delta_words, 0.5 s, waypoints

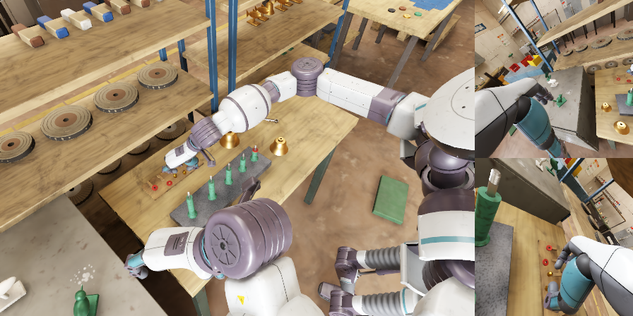R -192 915 689, 0 97 26, -98 5 -19, 19, tips 25 31 134, 25 85 136, 8 55 93. L -90 555 187, 0 100 1, 100 0 -10, 119, tips 21 14 152, 30 -130 154, 6 -130 154. Base. Camera 992, 2 77 64, 100 -3 0

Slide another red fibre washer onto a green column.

R left 115 down 40 near 42 tipnear 1 ccw 6 tipleft 3 close 1t499500500i500500500m500499499 L right 0 tipaway 0 B500500500
